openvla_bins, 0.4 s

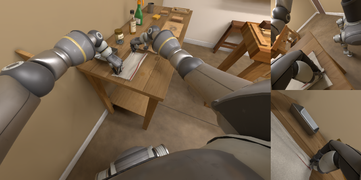R -11 -285 701, -12 35 93, -91 -41 4, 0, tips 13 34 105, 18 43 106, 4 41 105, -11 39 103, -23 40 92. L -109 -101 576, -4 55 83, -93 -33 18, 0, tips 14 -34 105, 15 -43 106, 3 -38 105, -11 -39 103, -23 -40 92. Camera 1296, 0 -57 -82

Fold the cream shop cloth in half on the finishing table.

128 128 128 128 128 128 75 126 103 133 128 148 131 128 142 129 128 144 128 127 143 129 128 128 128 128 128 128 75 127 154 133 129 105 132 127 110 130 128 112 128 128 112 128
